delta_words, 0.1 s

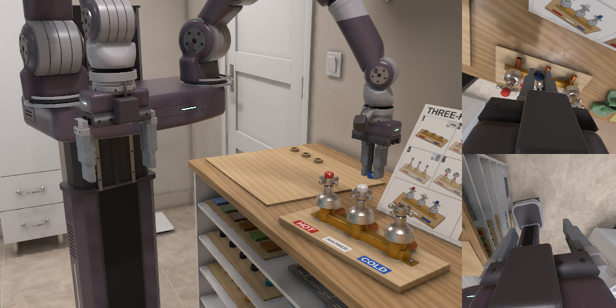R -178 231 708, 0 100 0, -77 0 -64, 94. L 321 347 1010, -1 100 1, 64 1 -77, 21. Base. Camera 491, 0 29 96, 100 1 0

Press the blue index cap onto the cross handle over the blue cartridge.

L right 2 up 6 near 54 ccw 1 close 21 B500500500
